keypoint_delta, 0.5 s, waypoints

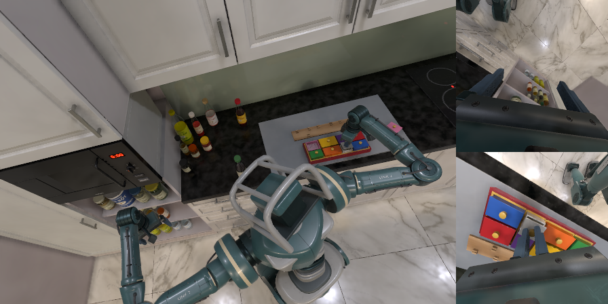R 364 1031 653, 0 100 0, -67 0 -75, 12. L -498 914 251, 0 100 0, -83 0 -56, 110. Base. Camera 1118, -18 82 54, 98 21 0

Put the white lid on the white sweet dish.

R500506499491500491507500509 L500500500 B500500500
